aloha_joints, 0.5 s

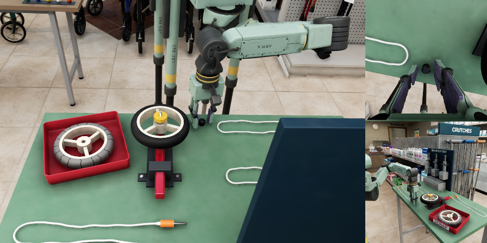R joints -43 108 73 133 65 89 -93, 513 -155 22, 0 0 -100, 0 -100 0, 37. Torso joints 566. Camera 1174 -445 670, -69 24 -68, 28 96 6
[-0.749, 1.894, 1.277, 2.319, 1.140, 1.559, -1.616, 0.31, 0.566]

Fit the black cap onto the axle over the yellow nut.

[-0.749, 1.894, 1.277, 2.319, 1.140, 1.559, -1.616, 0.00, 0.566]
